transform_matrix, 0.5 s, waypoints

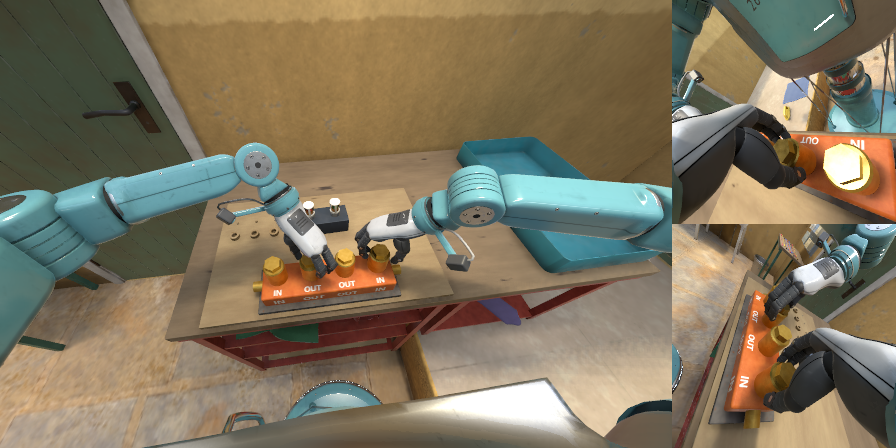R 398 -139 113, -1 0 -100, 47 89 -1, 47, tips 14 16 125, 24 77 125, 7 78 125. L 399 13 113, 1 -1 -100, 70 72 0, 46, tips 17 -16 124, 23 -77 125, 6 -77 125. Base. Head -8 51. Camera 159 -10 536, 62 -8 -78, -13 -99 0
right matrix: -0.885 0.465 -0.009 0.398 0.465 0.885 -0.003 -0.139 0.006 -0.007 -1.000 0.113; gripper: 0.047; thumb: 0.014 0.016 0.125; index: 0.024 0.077 0.125; middle: 0.007 0.078 0.125
left matrix: -0.715 0.699 0.011 0.399 0.699 0.715 -0.015 0.013 -0.018 -0.003 -1.000 0.113; gripper: 0.046; thumb: 0.017 -0.016 0.124; index: 0.023 -0.077 0.125; middle: 0.006 -0.077 0.125
base: 0.000 0.000 0.000
head: -0.132 0.893

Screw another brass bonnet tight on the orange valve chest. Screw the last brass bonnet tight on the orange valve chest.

right matrix: -0.929 -0.371 0.002 0.399 -0.371 0.929 -0.006 -0.138 0.001 -0.007 -1.000 0.113; gripper: 0.050; thumb: 0.015 0.014 0.125; index: 0.024 0.079 0.125; middle: 0.007 0.079 0.125
left matrix: -0.995 -0.097 0.020 0.399 -0.097 0.995 -0.002 0.013 -0.020 -0.004 -1.000 0.113; gripper: 0.049; thumb: 0.015 -0.015 0.124; index: 0.023 -0.078 0.125; middle: 0.007 -0.079 0.125
head: -0.131 0.892
